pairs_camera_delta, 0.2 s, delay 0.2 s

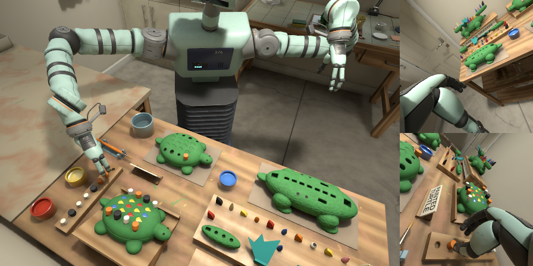R -285 100 662, 2 71 70, 53 59 -61, 23, tips 12 21 105, 20 57 105, 5 57 105. L 418 -178 739, -1 67 75, -7 -74 66, 81, tips 13 10 103, 18 -89 104, 3 -90 105. Base. Camera 632, 2 -67 -74

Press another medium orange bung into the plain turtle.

R: position x=-7 y=+8 z=+6 rotation rx=-0.3 ry=-1.2 rz=-1.3 grip=+1 thumb thumb_x=+0 thumb_y=+0 thumb_z=+0 index index_x=+0 index_y=+1 index_z=+0 middle middle_x=+0 middle_y=+0 middle_z=+0 | L: position x=+0 y=+0 z=+0 rotation rx=+0.1 ry=+0.0 rz=+0.0 | base forward=+0 left=+0 turn_left=+0.0
